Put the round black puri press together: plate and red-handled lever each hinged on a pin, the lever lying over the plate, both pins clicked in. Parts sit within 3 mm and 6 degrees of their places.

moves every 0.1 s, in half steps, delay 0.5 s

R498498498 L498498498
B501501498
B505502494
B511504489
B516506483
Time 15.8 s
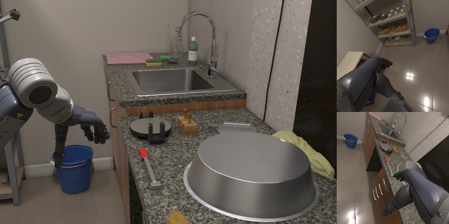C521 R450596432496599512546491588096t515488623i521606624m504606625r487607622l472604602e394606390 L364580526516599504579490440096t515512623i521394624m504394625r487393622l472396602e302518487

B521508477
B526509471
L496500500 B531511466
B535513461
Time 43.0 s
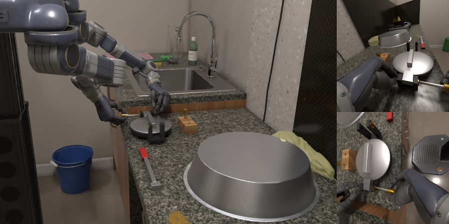C521 R456646610563548561513571430011t512531624i523556624m506557624r490543556l478542551e456580538 L490645619485585450429526565000t514457623i523449626m506448624r490460565l479461559e421566651

R528496503t499507498i499496499m500489495 L481500492r500500497l500500498
R528498505 L481500492l500499498
R528498505t499509497m499491496 L479500491r499499498l500499498
R532498506t502512495i500498499m499493497 L479500489
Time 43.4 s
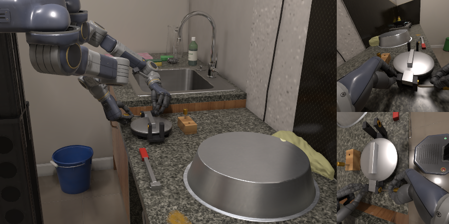C521 R463646611563548561513571430000t515542621i522551623m506556624r490543556l478542551e458579538 L491645619485585450429526565000t515455623i524450626m507449624r490460561l479461555e420566651

R532498506 L477500487r500499499l500499499
R532500506 L477500487r500498499
Ll500499499
hold
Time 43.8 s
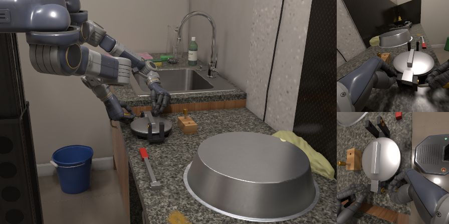C521 R465646611563549561513571430000t515540622i522550623m506555623r490543555l478542551e459579537 L490645620487586450428526564000t515455623i524449626m507449624r491460558l479460552e419566651

hold
R524500503 L481500488
R516498500 L485500490
R510500499 L489500493
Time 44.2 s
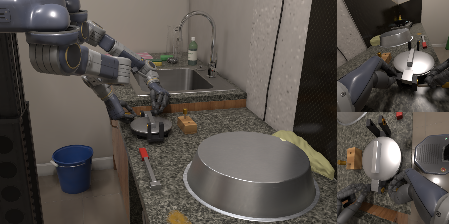C521 R465646612562549561513571430000t515540622i522550623m505555623r490543554l478542551e459579537 L490645620488586450428527564000t515454623i524448626m507449625r490458556l478459551e419566651

R502500498 L495500493
R496500498 L499500496
R491500495 L500498498
R487500494 L502498500
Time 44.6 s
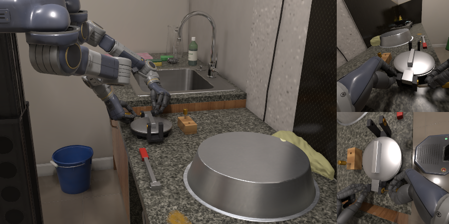C521 R466646612563548561513571431000t515540622i522550623m505555623r490543554l478542551e459579537 L490645620487586450428526564000t515454623i524448626m507449625r490457556l478458551e419566651

R485500494500500498500t500508498i500498500m500492497 L504498500
R488498497501502494500t499502500i500501501m500495498 Li496510496
R490496497499506488500t499500501i500502501 Li496508496
R490494497500508484500m500496498 Lt501490496i497506497m499506497r500499499
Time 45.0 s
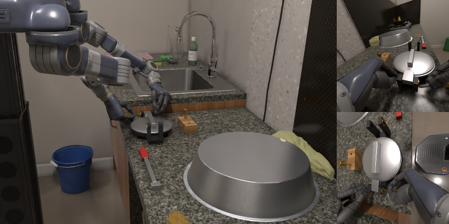C521 R465646612564547561513571431000t516541621i522550623m505555624r490543555l478542551e458579538 L491645620485585450429526565000t515454623i525450626m507449625r490457556l478458551e421566651

R492494499500510482500t499504499i500499500m500495498 Lt501496498i499502498m499502499r500499498l500499498
R492496499500508484500 Lt501500499i500501499m499500500r500499499l500499500
R492496497500506486500t500507498i500498499m500494498 Lt501500499i500501500r500501502l501501502
R497496496499504492500t500509497i500498499m500493497 Lr500501504l501502504
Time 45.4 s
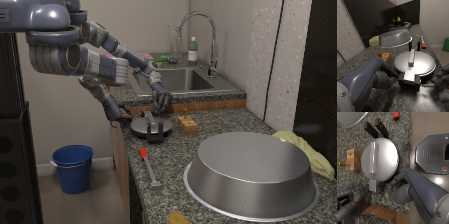C521 R463646611566545560515570430000t516540623i523551624m506556625r490543555l478542551e454579539 L492645620485585450429526566000t515455623i525451625m507449625r490457556l478458551e422567651

R499498496t500510496i499497499m500492496 Lr500501504
Rt500511496i499496499m499490496 Ll500501502
Rt500513495i499496498m499489495 Li499502499r500501501
Ri499495498 L498496498t501499500r500501501l500500501
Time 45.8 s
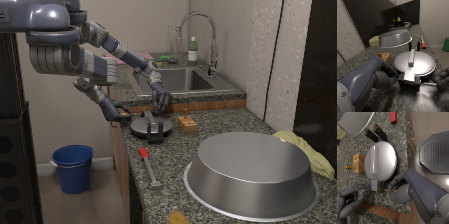C521 R462645611575537555519568429000t516539623i523551624m506555625r490543555l478542551e445580542 L492645620485585450429526566000t515456623i525449625m506448625r490457555l478457550e422567651

R496500500t500514494i499495498m500489494 L504486499t501504501i500496501m500496501r500500502l501500502
R496500501 L512474497t501513501i501487501m500488501r500502503l500500503
R498500502 L513462490502494500500t500519501i501484501m500484500r500502504l500500503
R498500502 L509454477504486502500t500516501i500485501m500486500
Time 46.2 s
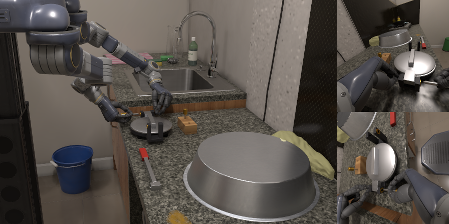C521 R462644611576535554520567428000t516540623i523550624m506555625r490543555l478542551e444580542 L492645620485585450429526566000t515457623i525449626m506448625r490458559l478460554e422567651

L492464465505470509500i499491499r500500502l500500502
L477482459506454513500t499503500
R500498496 L471490458508444513500r500499502l501501502
L473490460508442513500
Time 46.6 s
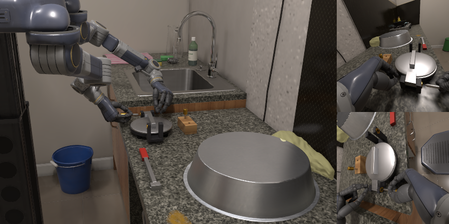C521 R461645612576535554520567428000t517541623i523550624m507555625r490543555l478542551e442580542 L494641620485585450429526565009t516465624i525442626m506440626r490460562l478460556e422563651

R504498499 L477492461506442513500
R504498499 L479492461506444515500
R504498499 L477494459504446515500
R504498499 L477498459504448513500
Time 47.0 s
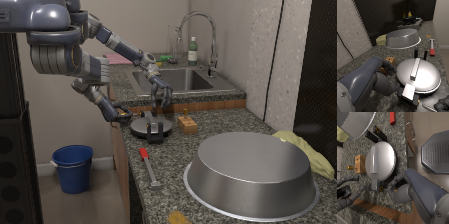C521 R461645612576535554520567428000t517541623i523550624m507555625r490543555l478542551e441580542 L492636613492587450413518545032t515477624i524430626m506429626r490460565l478460559e409553653

R504498499 L484510468505462509500
R504498499 L491522479503478504500
R504498499 L496526487502490502500
R506498499 L499524490500496502500
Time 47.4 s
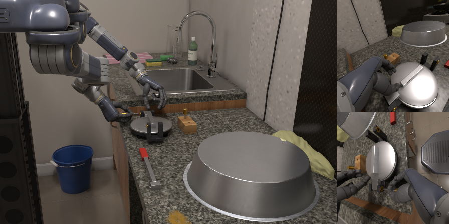C521 R462645612576535554520567428000t517541623i523550624m507555625r490543555l478542551e441580542 L487634605503589454400506505033t515477624i524429625m506429626r490460566l479461560e404541652

R506498499 L501520492
R506498499 L499514494
L498506498
hold
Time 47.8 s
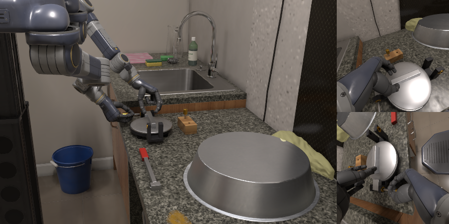C521 R463645613576535554519567428000t517541623i523550624m507555625r490543555l478542551e442580542 L484637599509590457402500480033t515477624i524429625m506429626r490460566l479461560e408541652

hold
Lt500495500i500505500m500505500
L498500500502498498500
Rt499513495m499488494 Li500505500m500505500
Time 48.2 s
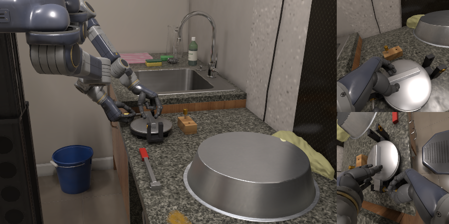C521 R465645613576535554520567428000t517541623i523550624m507555625r490543555l478542551e442580542 L484641598509590457402499479033t515477624i524429625m506429625r490460566l479461560e409545652

Lt500496500i500505500m500505500
Li500505500m500505500
Lt500496500i500506500m500505500
Lt500496500i500506500m500505500
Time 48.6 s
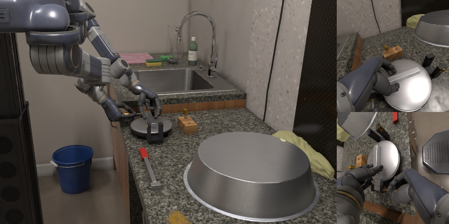C521 R465645613576535554520567428000t517541623i523550624m507555625r490543555l478542551e442580542 L485641598509590458402500479025t515473624i524433625m506433625r490460566l479461560e409546652

Lt501500500i499501500m500501500
L496500498500502500500t501493498i499504498m500503498r500500499l500500499
L496500500t501485495i498507497m500506497r500500497l500500497
L494498501500502500500t502481493i498510496m499509496
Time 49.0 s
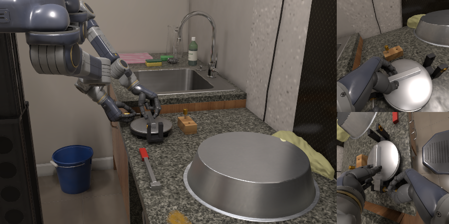C521 R465645613576535554520567428000t517540623i523550624m508555625r490543555l478542551e442580542 L484641598510590458402500479016t515470624i524439626m506438625r490460566l479461560e408546653

L494498501500504500500t501488496i499507497m499506497r500500497l501500497
L496498501r500500497
Ll501500498
Lm500505498r500500497l500500498
R499498496
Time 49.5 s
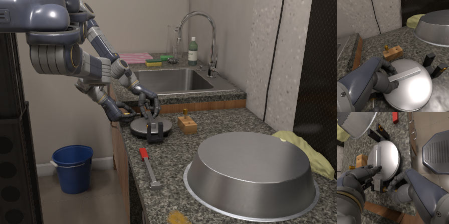C521 R465645613576535554519567428000t517540623i523550624m508555625r490543555l478542551e442580542 L484641598509590458402500480013t515468624i524440626m506439625r490460564l479461558e408546652

Lr499500497l500500498
hold
Lr500499498l500499498
hold
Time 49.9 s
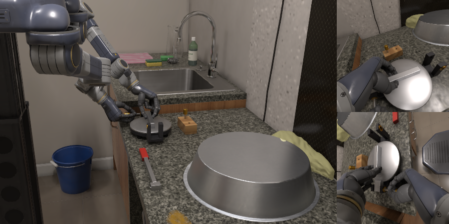C521 R465645613576535554520567428000t517540623i523550624m508555625r490543555l478542551e442580542 L484642599508590457402500481013t515468624i524440625m506440625r491460561l480461555e407545652

hold
L499496496r499499499l500499499
hold
hold
R502498498i499495498m498487493 Lt501488496r500498499
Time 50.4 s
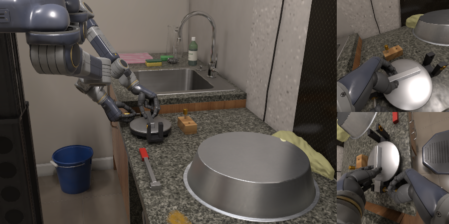C521 R465645613576535554520567428000t517540623i523550624m508555625r490543555l478542551e443580542 L484641599508590457402500481013t515468624i524440625m506440625r490459557l479459552e407545652

R504498499 Li499507498
R504498499 Lt501487496m500506498
R506498499 L498496498t501485496i498508498
R506498499 Lt501488497i498507498
R506498499
R506496499
R506496499
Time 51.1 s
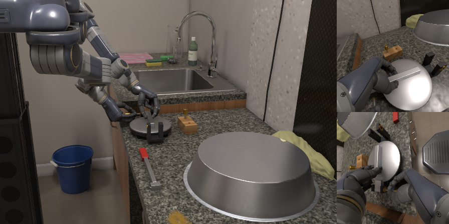C521 R466645613576535554519567428000t517540623i523549624m508555625r490543555l478542551e443580542 L484641599508590457402500481014t515468624i524440625m506440625r490457556l478459551e407545652

R504498499
R504498499
hold
hold
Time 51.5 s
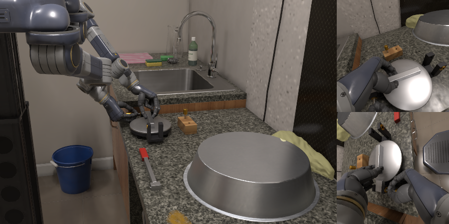C521 R467645613576535554519567428000t517540623i523549624m508555625r490543555l478542551e443580542 L484641599508590457402500481014t515468624i523440625m506440625r490457556l478459551e407545652

Rt500515494
hold
Rt500511496i499497499m498490495 Lt501491497i499505498m500504498
Rt500504499i500499500m499497499 L498498498t500497499i500502499m500501499
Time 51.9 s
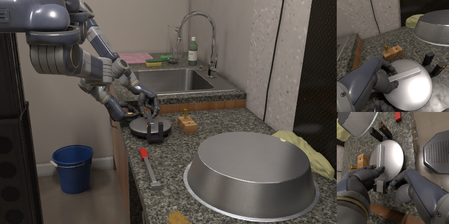C521 R468645614576536554519567428000t517540623i523549624m508554625r490543555l478542551e443580542 L484641599508590457402500481014t514468624i523440625m506440625r490457556l478459551e407545652

R498498498t500499500i500501500m500501500 Lt500501500i500499500m500499500
Rt499498500i500503500m500502500 Lt500502500i500498500m500498500
R497498496t499497500i500504500m501503500 Lt500503500i500497500m500497500
R495498495t499496500i500505500m501504499 L498496498t500504500i500496500m500496500
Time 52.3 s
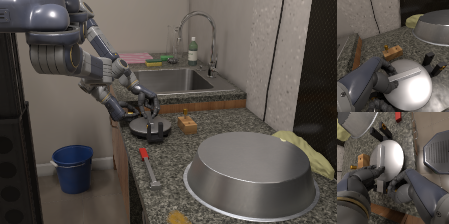C521 R468645614576536554519567428000t517540623i523549624m508554625r490543555l478542551e443580542 L484641599508590457402500481014t514469624i523440625m506440625r490457556l478459551e407545652

R493498495t499487501i501515501m500514499r500498504l501498502 L498494500t500502500i500495500m500496500r500501502l500501502
R491498495498498504500t499488501i501516502m498516499r500499504l500499503 L500484502t501501500m500497500r500502504l500501503
R489498495493496507500m498510500r500498506l501498505 L501472508500502500500r500501503
R486496496489494511500t499496500m498501500r500499504l500499504 L507466521496510498500r500501506l501501505
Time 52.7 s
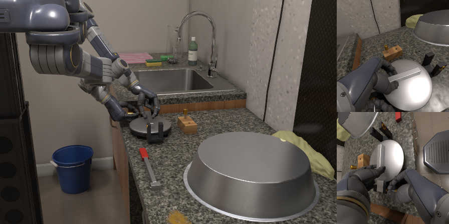C521 R468645614576535554519567428002t517537623i523552624m509558626r490543555l478542551e443580542 L484641599508590457402500481019t514471624i523438625m506437625r490457556l478459551e407545652

R485498494484494514500i500503500l500500502 L512468532491518493500
R483498494484494516500r500500502l500500502 L516480536483532490500r500500503l501501504
R482496496484492514500r500500502 L518494536480544485500r500500502l500500502e469568502
R482496496484492514500r500500502 L520502537480550483500r500500502e494584503
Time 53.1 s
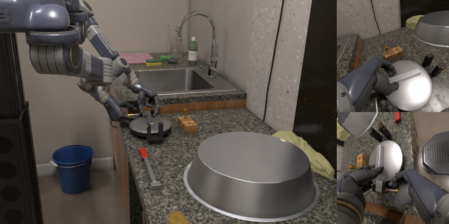C521 R466645613575539554519566427030t516525624i524567625m507573625r490541560l478540554e444580542 L484638600508590457402500482025t515473624i523433625m506433625r490459559l478460554e407541652

R484498496486494512500r500500502l501500502 L518504532484554484500l500500501
R493500495493496507500r500500502 L519500527490556483500
L519498527496556481500
R499498496500500500500 L519504527504556482500
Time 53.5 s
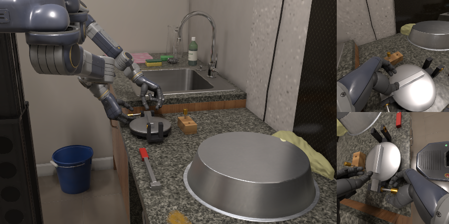C521 R463645613567553553516559421032t515524624i524570625m506571625r490540564l478539558e445578542 L488634607504584447400507504026t515473624i523433625m506433625r490459564l479461559e401546652

L517510526508552483500
L512524520508538487500
L507538511505524491500
L502538502502512496500
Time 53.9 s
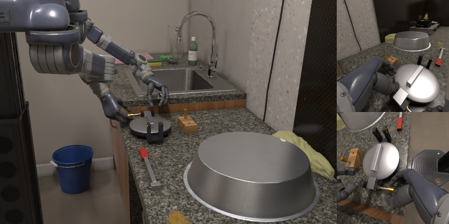C521 R461645613561560551515555418032t515524624i524570625m506571625r490540566l479539560e446578542 L492634614491580441412521542026t515473624i523433625m506433625r490459566l478461560e410559652

L498532500
L498518498
hold
L498498498
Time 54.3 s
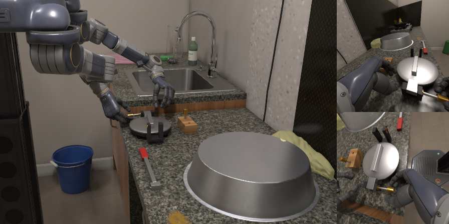C521 R461645613561560551515554417032t515524624i524570625m506571625r490540566l479539560e445578542 L495640619483584449431527567026t515473624i523433625m506433625r490459566l478461560e424565651

hold
hold
hold
R499500496t500504500i500495500m500496500 L498498498500502498500t500496500i500505500m500505500
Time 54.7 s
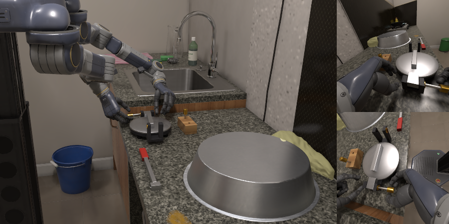C521 R460645613562560551515554418032t515524624i524570625m506571625r490540566l479539560e445578542 L495645620482585450432526568026t515473624i523433625m506433625r490459566l478461560e426568650

R499500494 L496498498
R499500494t500504500i500495500m500496500 Li500505500m500505500
R499500496t500504500i500495500m500496500 L494498497t500497500i500505500m500505500
R499500496i500495500m500496500 L494498497t500497500i500505500m500505500
Rt500504500i500494500m500496500 L494498497t500497500i500505500m500505500
Rt499504500i500494500m500496500 L494500497t500497500i500505500m500505500
Rt499504500i500494500m500496500 L494500497t500497500i500505500m500505500
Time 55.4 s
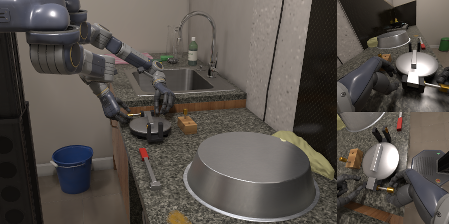C521 R461646612562560551515555418025t515527624i524566625m506567625r490540566l479539560e446578542 L494645620482585450433527569018t515470624i524437625m506437625r490459566l478461560e426568650

Rt499500500i499498499m500500501 L492498497t500497500i500506500m500505500
Rt501508498i499496498m500498499r500500499l500500499 L492498497t500496501m500504500
R500498498t502516495i498493497m499494497r500500497l500500497 L492500497
R502496498t503520493i498491497m499491496 L494500497t500495500
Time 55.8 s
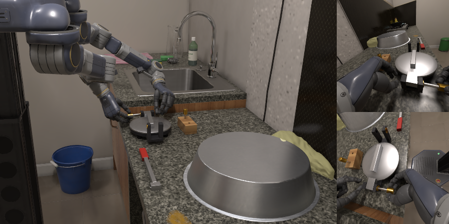C521 R461646612562560551515554418015t515531624i524560626m506563625r490540566l479539560e446578542 L493645620482585450433527569009t515467624i524443626m506443625r490459566l478461560e425568650

R506496499t502519493r500500497l501500497 L494498497t500497499
R510496499t502519493i498489496m500491496r500500497 L492498497t500493497i499503498m500503498l500500499
R516498500r500500497l501501498 L492498497502500500500t501487495i498506497m499506497r500500497l501500497
R520498502r500500497l500500498 L494500497t501487495i498506497m499506497
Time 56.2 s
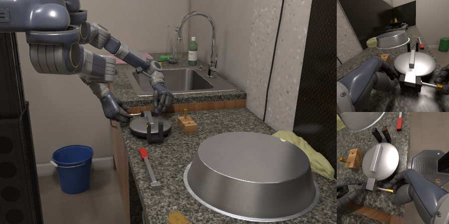C521 R461646612562560551515554418012t515532624i524557625m506561625r490540565l479539559e446578542 L492645619482585450433527569000t515463625i524449626m506449625r490459566l478461560e424568650

R526498503 L494500497t500497499i500504499m500503499r500500497l501499497
R532498504t504519493i498491497r500501497l500500498 L492500497t501492497i499506498m500505498r500500497l501500498
R532500502 L490500497t502485494i498510496m499508496l500500498
R536500502 L489500495t502481493i497511496m499509495r500500497l500500498
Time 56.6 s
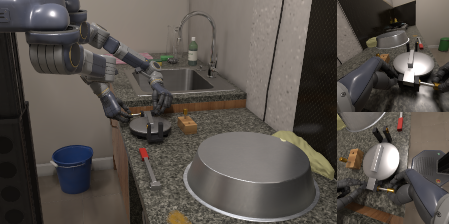C521 R461646612561560551515554417010t514534624i524557625m506561625r490540561l479540555e447578542 L491645619483585450433527569000t515459624i523450625m507450625r490459565l478461559e423568650

R540500505t504519494i499491497r499501499l500501499 L487500494t502482493l500500498
R540502505 L483500494r500499497l500499498
R526502499i500498499m500490496r500501499l500501499 Ll500499498
R512500497t503514495i499497499m500493498r500501499l500501499 Lr500499498
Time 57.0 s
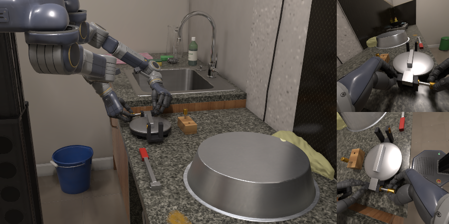C521 R464645613561561551515554417010t513533624i523556625m506560624r490541558l479540553e447577542 L491645619483585451432527569000t515458624i524450625m506451625r490459561l479461555e422568650

R514500498m499494498 Ll500499499
Rr500501499 Lr499499499l500499499
L485500492t500486494i497509496m497506496r499499498l500499499
Lt500496498i499504498m498502499r500499498l500499498
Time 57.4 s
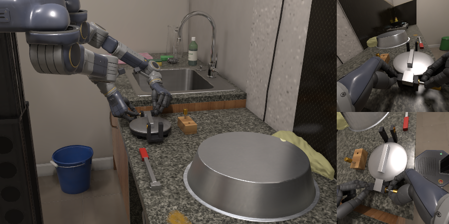C521 R469645614561561551515554417001t514538622i522550623m506558624r490542557l478541552e448577542 L491645620483585450432527568000t516457624i524451625m508452624r490459558l479460553e422567651

Lt500500499i499502499m499500500r500499499l500499500
Li500501500r500500502l501501502
Rt503511496i500497499m500496498 L487500494t501494498i499503499m499502499r500501504l501502503
R510502497t501504499i500499500m500499499 L493500495t502487495i498507497m499506497
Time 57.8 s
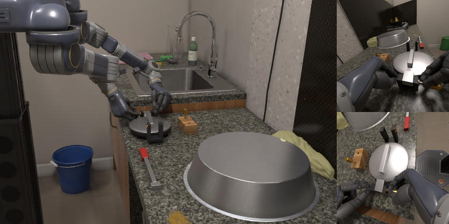C521 R469645614561560551515555418000t513539622i522550623m506557624r490543556l478542551e448577542 L491645620484586451432527568000t516457624i524451625m508452625r490458556l478459551e421567651

R506502497t500499500i500501500m500501500 L499502494t502482493i497511496m499508496r500500501
R502500496t500498500i500502500m500502500 L504502497r500499498l500499499
R499500496t500497500i500504500m500503500 L506500499m501507496
R496500498t500496500i500506501m500504500
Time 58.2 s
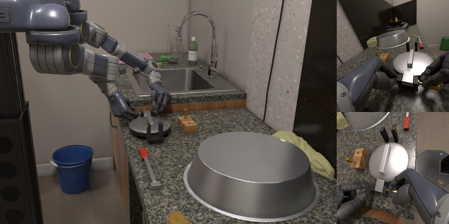C521 R469645614561560551515555418000t513539622i522550623m506557624r490543556l478542551e448577542 L490645620484585451432527568000t515459623i524451625m506451625r490458557l478459551e421567651

R494498497t501490501i501516502m500510501r500498504l500498504 L500498496i497508496m501505496r500499499l500499499
R487498494t502492501i502518502m500511501r500499503l500499503 Lt501486495m499505497
R479496493i502511501r500498506l501498505e493494505 Lt501485494m498506496
R469498490t501498501i501505501m500501500r500499504l500500503e489494505 Lt501489495i497507497m498504497r499500498l500500499
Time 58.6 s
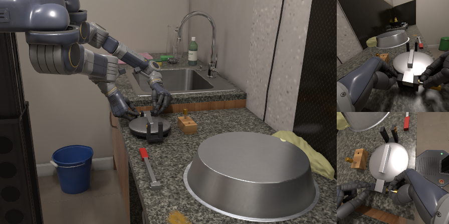C521 R469645614561560551515555418003t513536623i522551623m506559624r490543556l478542551e448577542 L491645620482585450433526569000t515455622i524451625m504454624r490458558l478459552e423568650

R463498489t500498501i501502501l500500503e487498504 Lt499498499i498503499m499500500r499499498l500499498
R455500492i500500501r500500502l500500502 Lt499503500i499501499m500498501r500500499l501500500
R454498496i500499500r500500502 Lr500501502l501501502
R462500499r500500502l501500501 Lr500502504l501502503
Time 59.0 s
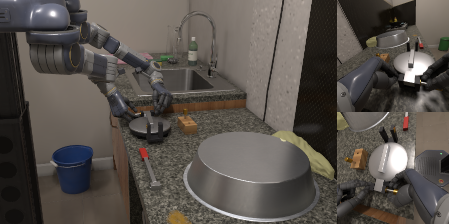C521 R467645614562560551515555418025t514527624i523566624m506569625r490541559l478540554e447577542 L492645619482585450433526569000t517455623i525450625m507453624r490457556l478458551e424568650

R471500503r500500502l501500501 Li500502500l501502503
Rr500500502 Lr500501503
R496498498l500499501 Ll500500502
L500498498i499502499m500499500
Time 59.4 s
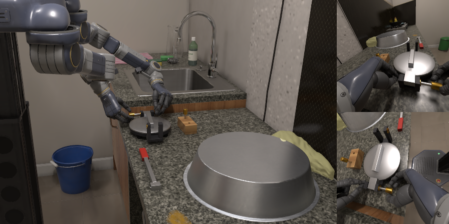C521 R459645613562560551515555418029t515525625i524569626m506569625r490540563l478540558e443577543 L492645619482585450433526569000t516456623i524449625m505451625r490457555l478458550e424568650

hold
Rt500505500i500496500m500497500
R500498498t500506500i500495500m500496500 Ll501500500
R502500498t500506500i500495500m500496500
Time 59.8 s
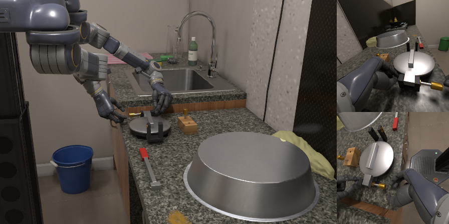C521 R454645613562560551515554417029t515525625i524568625m506569625r490540566l479540559e439577544 L492645619482585450433526569000t516457622i525449626m505451625r490459560l479460554e424568650

R504500499t500505500i500495500m500496500
R504500499500498500500t500505500i500495500m500496500 L496498498
Rt500505500i500494500m500496500
R500498496t500505500i500494500m500496500
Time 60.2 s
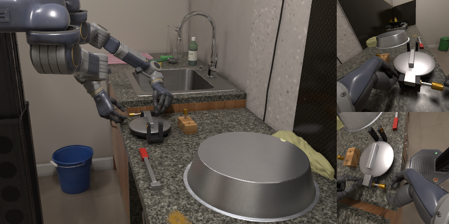C521 R454645613562560551515554418024t515528625i524566625m506567625r490540566l478539560e439577544 L492645619482585450433526569000t516457622i525449626m505451624r490459560l478460555e424568650

Rt500505500i500494500m500496500
Rt500505500i500494500m500496500 L498500498
Rt500505499m500496500
Rm500496500
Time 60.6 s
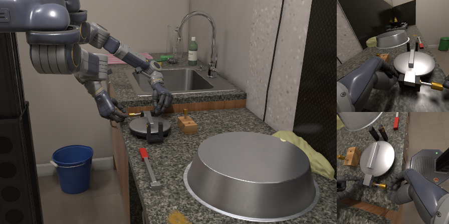C521 R455646614561560551516554418012t515534625i524560626m506562625r490540566l478539560e440577544 L492645619482585450433526569000t516457622i525449626m505451624r490459560l479460555e423568650

Rt500502500m500495500 L496498498
Rm500495500 Lt500501500
Rt501508497i498495498m500497498r500500499l500500499
Rt502521491i497489495m500493495r500500497l501501498
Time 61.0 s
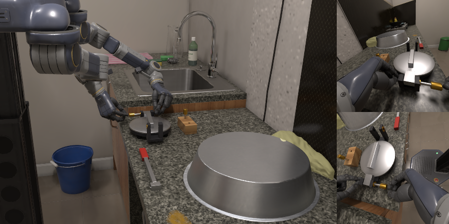C521 R455646614561560551516554418000t515540625i524553626m506557625r490540566l478539560e440577544 L492645620482585450433526569000t516457622i525449626m505451624r490459560l479460555e424568650

Rt503524489i497488494m499491494l501501497
Rt502513495i498493497m499495498r500500497
R502498498t501503499i499498499m500499500r500500497l501500498 L496498498
R506498499t501500500i499499500m501501501r500500497l500500498 L494498497
